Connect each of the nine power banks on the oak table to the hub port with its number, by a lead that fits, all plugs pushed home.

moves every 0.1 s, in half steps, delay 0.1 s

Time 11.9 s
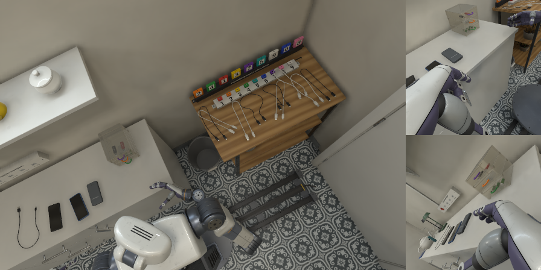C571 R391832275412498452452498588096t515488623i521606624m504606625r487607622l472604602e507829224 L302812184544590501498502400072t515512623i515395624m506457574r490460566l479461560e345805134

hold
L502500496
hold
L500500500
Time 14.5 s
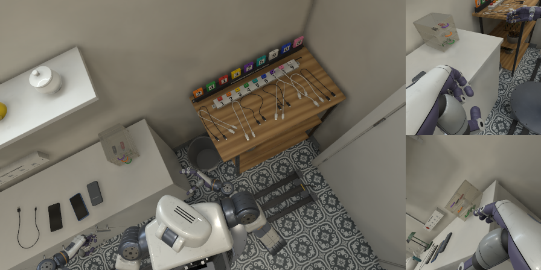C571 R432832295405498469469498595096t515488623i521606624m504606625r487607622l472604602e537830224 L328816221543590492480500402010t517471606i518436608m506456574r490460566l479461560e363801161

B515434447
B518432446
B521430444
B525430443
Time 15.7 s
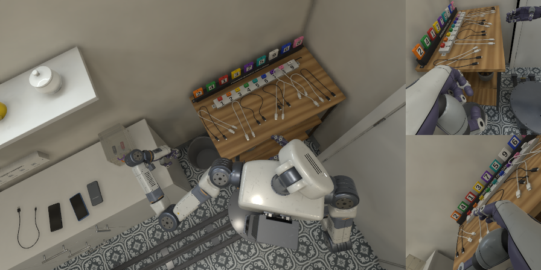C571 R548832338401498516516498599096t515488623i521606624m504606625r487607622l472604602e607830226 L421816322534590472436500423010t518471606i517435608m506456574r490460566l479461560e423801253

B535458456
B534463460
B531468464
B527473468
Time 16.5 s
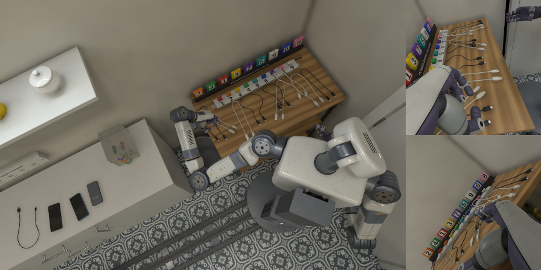C571 R597832352407498537537499593096t515488623i521606624m504606625r487607622l472604602e631830229 L469816362527590465422500438010t518471606i517435608m506456574r490460566l479461560e457801294

B505496494
hold
hold
hold
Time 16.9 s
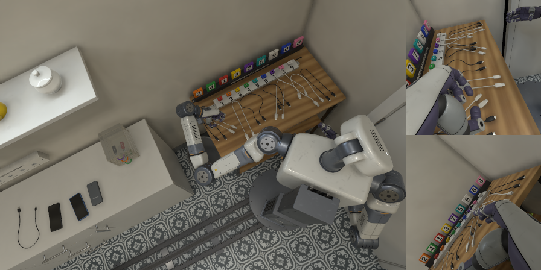C571 R601832352408498539539499592096t515488623i521606624m504606625r487607622l472604602e633830230 L474816366526590465420500440010t518471606i517435608m506456574r490460566l479461560e460801298

hold
hold
hold
hold
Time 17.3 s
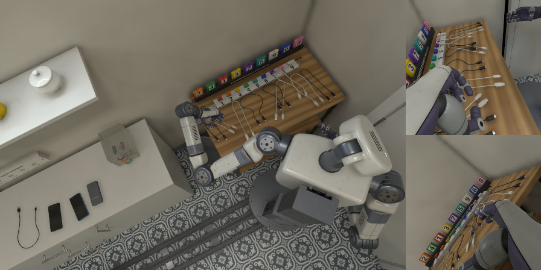C571 R601832352408498539539499592096t515488623i521606624m504606625r487607622l472604602e633830230 L473816366527590465420500440010t518471606i517435608m506456574r490460566l479461560e460801298

hold
R509514505 L503528500
R522530511 L505558503
R536550519 L508596504
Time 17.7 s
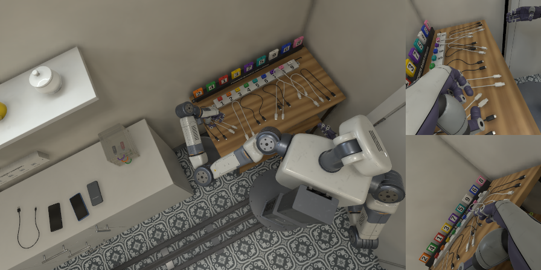C571 R601833352408498539539499592096t515488623i521606624m504606625r487607622l472604602e633830230 L474817366527590465420500440010t518471606i517435608m506456574r490460566l479461560e461801298

R546564525 L508616504
R554574528 L508628504
R553574527 L505622503
R543562521 L503602503
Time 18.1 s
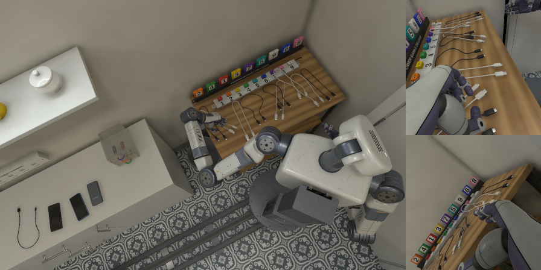C571 R610845357408498539539498592096t515488623i521606624m504606625r487607622l472604602e633834236 L475838366527590465420500440010t518471606i517435608m506456574r490460566l479461560e466808296

R531544516 L501576502
R515522509 L500540500
R505508503
hold
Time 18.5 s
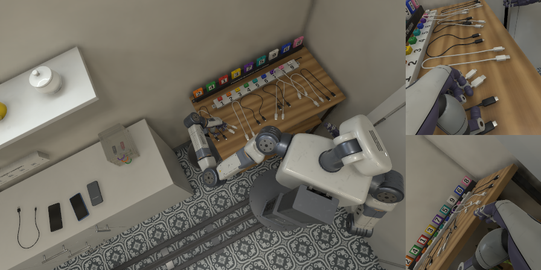C571 R616854360408498539539498592096t515488623i521606624m504606625r487607622l472604602e634837242 L476854367527590465420500440010t518471606i517435608m506456574r490460566l479461560e469812297

hold
L500500500
L506502492
L518504478
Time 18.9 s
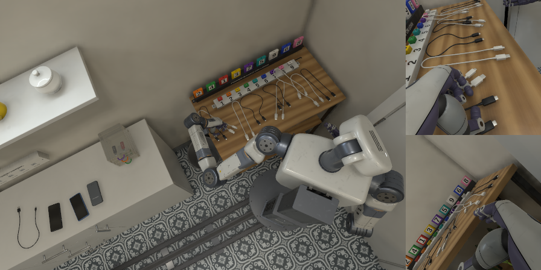C571 R616854360408498539539498592096t515488623i521606624m504606625r487607622l472604602e634837243 L476855367527590465420500440010t518471606i517435608m506456574r490460566l479461560e470812296

L529508463
L538510451500498500500
L538514451
L531518459
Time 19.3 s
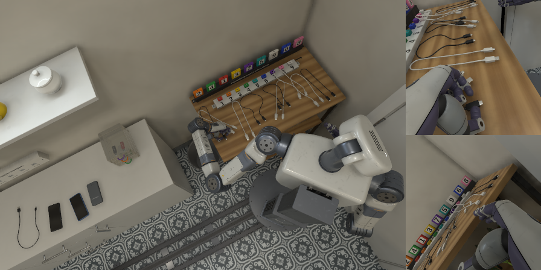C571 R616854360408498539539499592096t515488623i521606624m504606625r487607622l472604602e634837242 L482856359527590465421500439010t518471606i517435608m506456574r490460566l479461560e474813290

L521522472
R500500500 L510524487
L503518497
hold
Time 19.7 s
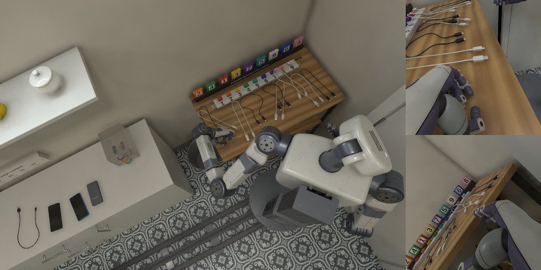C571 R616854360408498539539499592096t515488623i521606624m504606625r487607622l472604602e634837242 L485860354527590465421500439010t518471606i517435608m506456574r490460566l479461560e479813283

L498506501
hold
hold
L494490508
L485474517t499500501r499500501
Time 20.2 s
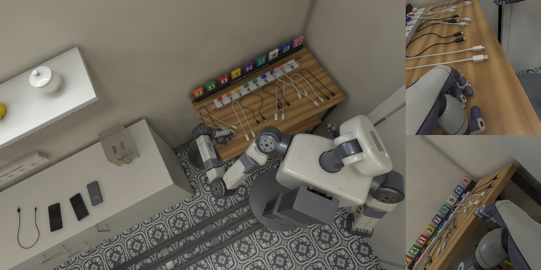C571 R617854360408498539539498592096t515488623i521606624m504606625r487607622l472604602e634837242 L485861354527590466421500439010t518471606i518435607m506456574r490460566l479461560e479814284

L472470538
L461480553
L457488555
L467492545r501500500
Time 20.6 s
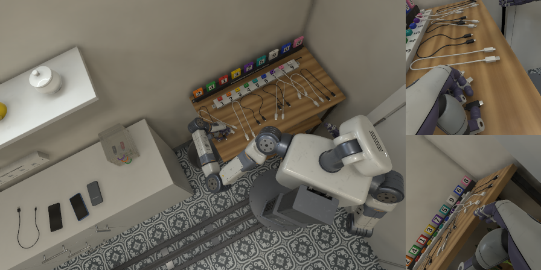C571 R616854360408498539539498592096t515488623i521606624m504606625r487607622l472604602e634837242 L479856362527590465421500439011t517471607i517435608m506456574r489460566l478461560e474813290

L482496525
hold
L500500500
L500500500
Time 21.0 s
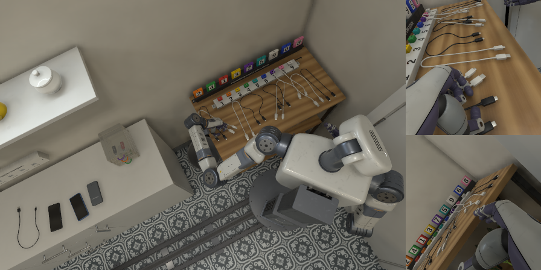C571 R616854360408498539539499592096t515488623i521606624m504606625r487607622l472604602e634837242 L476855367527590465421500439011t517471607i517435608m506456574r490460566l479461560e470813296

hold
L493502495
L483504483
L472508472
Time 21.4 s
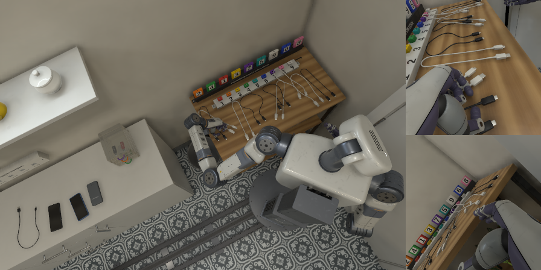C571 R616854360408498539539499592096t515488623i521606624m504606625r487607622l472604602e634837242 L475856366527590465421500439011t517471607i517435608m506456574r490460566l479461560e470813296

L465510464
L467514465
L477518475
L485516484
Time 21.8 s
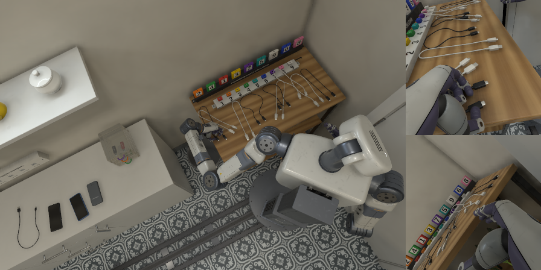C571 R616854360408498539539498592096t515488623i521606624m504606625r487607622l472604602e634837242 L470857360527590465421500439011t517471607i517435608m506456574r490460566l479461560e470811293

L484508487
L481502487
L481500487
L489494493
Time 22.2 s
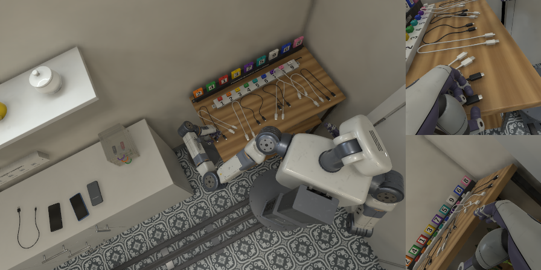C571 R616854360408498539539499592096t515488623i521606624m504606625r487607622l472604602e634837242 L466859357527590465421500439011t517471607i517435608m506456574r490460566l479461560e470810292

L505480506
L526476525
L543482540
L549492545
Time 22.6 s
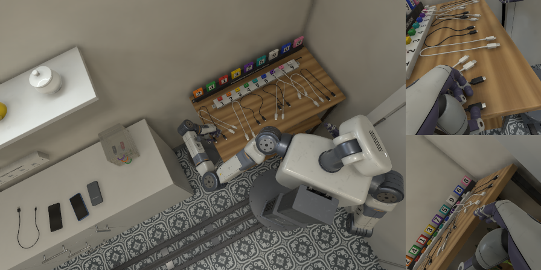C571 R616854360408498539539498592096t515488623i521606624m504606625r487607622l472604602e634837242 L468856359527590465421500439011t517471607i517435608m506456574r490460566l479461560e469810292

L545496543
L534498532
hold
L505500503
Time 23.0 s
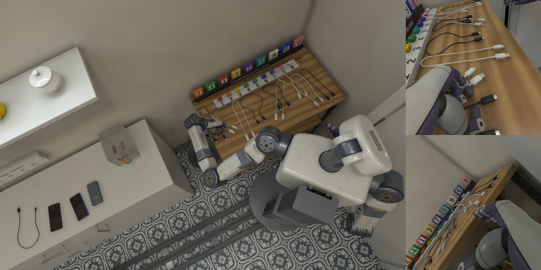C571 R616854360408498539539499592096t515488623i521606624m504606625r487607622l472604602e634837242 L476855367527590465421500439011t517471607i517435608m506456574r490460566l479461560e470812296

hold
hold
L510510484
L519522469
L519530469
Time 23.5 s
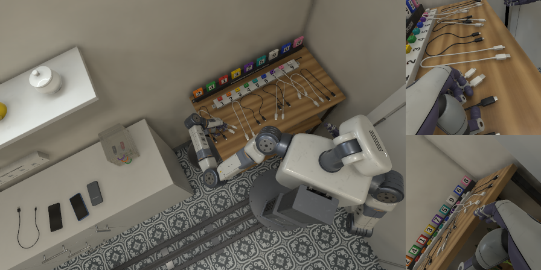C571 R616854360408498539539499592096t515488623i521606624m504606625r487607622l472604602e634837242 L477856366527590465421500439011t517471607i517435608m506456574r490460566l479461560e470813295

L510532484
L503522495
hold
L500508500
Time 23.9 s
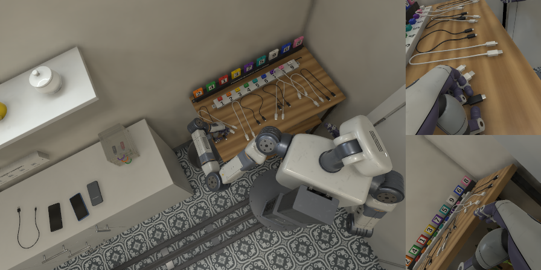C571 R616854360408498539539498592096t515488623i521606624m504606625r487607622l472604602e634837242 L479861362527590465421500439010t518471606i518435608m506456574r490460566l479461560e473814292

hold
hold
Lt500495500i501505500
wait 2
Li500504501
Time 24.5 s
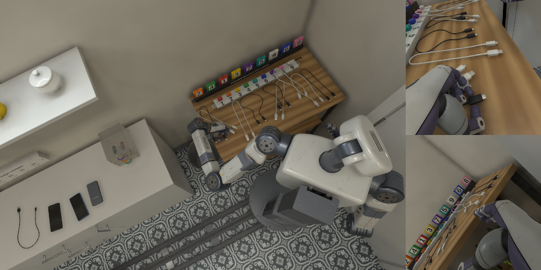C571 R617854360408498539539498592096t515488623i521606624m504606625r487607622l472604602e634837242 L479861362527590465421500439007t518469606i518438607m506456574r490460566l479461560e473814292

Li500504501
Lt499502501i500504501
Lt499502500i499500500
Lt499498499i500502499m500500499r500500499l500500499
